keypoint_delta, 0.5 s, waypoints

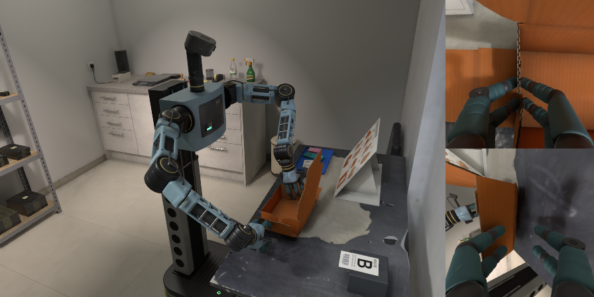R 98 786 952, 44 56 70, -22 82 -52, 42, tips 19 -29 131, 19 29 131, -19 29 131, -19 -29 131. L 284 818 1248, 28 95 -14, -46 0 -89, 0, tips 18 5 129, 19 -8 129, -19 -5 128, -19 9 129. Base. Camera 856, -3 41 91, 100 7 0

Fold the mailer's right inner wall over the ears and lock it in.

R550485595499514495492516484t500500500i500500500m500500500r500500500 L500501501501500499501501499t500487493i500512495m500512494r500484492 B500500500
